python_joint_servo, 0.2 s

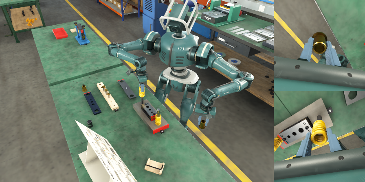R joints 96 30 -88 106 -83 94 121, 416 -78 179, -1 0 -100, -70 -71 0, 35. L joints 78 67 -76 97 86 -93 -136, 459 378 121, 0 0 -100, 25 -97 0, 29. Torso joints 382. Base. Camera 1413 579 1067, -65 -46 -61, -55 83 -4
right.servo_j([1.670, 0.518, -1.529, 1.847, -1.456, 1.634, 2.109])
right.gripper.move(0.035)
left.servo_j([1.368, 1.169, -1.334, 1.689, 1.499, -1.629, -2.375])
left.gripper.move(0.029)
torso.move(0.382)
base.move(0.000, 0.000, 0.000)

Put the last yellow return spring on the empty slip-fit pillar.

right.servo_j([1.601, 0.523, -1.575, 1.861, -1.536, 1.571, 2.113])
right.gripper.move(0.000)
left.servo_j([1.369, 1.169, -1.333, 1.690, 1.500, -1.630, -2.375])
left.gripper.move(0.001)
